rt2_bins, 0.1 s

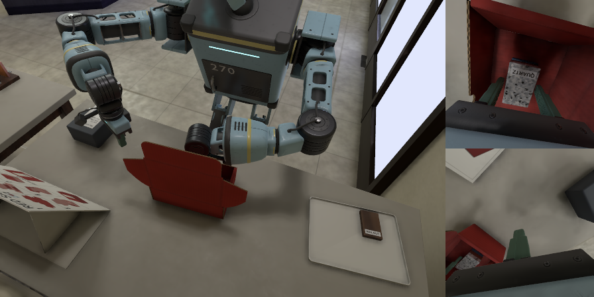R 491 -265 135, 0 -1 -100, -48 -88 1, 0. L 492 9 44, -1 0 -100, 100 4 -1, 65. Base. Camera 937 205 778, -63 -18 -76, -32 95 4

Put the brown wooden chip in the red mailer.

0 128 128 128 128 128 128 254 128 130 142 128 128 128 105 128 128 128
